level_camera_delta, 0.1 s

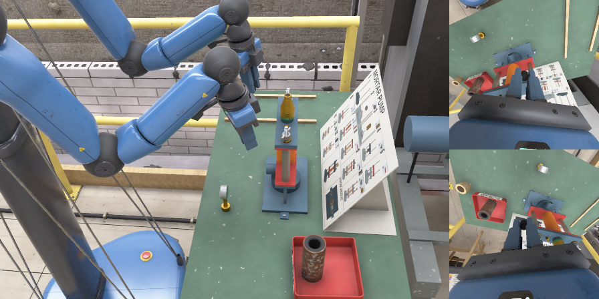R 0 725 796, 20 98 6, -36 2 93, 15. L 18 735 1027, 16 99 -3, 58 -7 81, 15. Base. Camera 1048, -5 68 73, 100 8 0

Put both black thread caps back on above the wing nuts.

R531490521500500502492 L530484500500500498493 B500500500
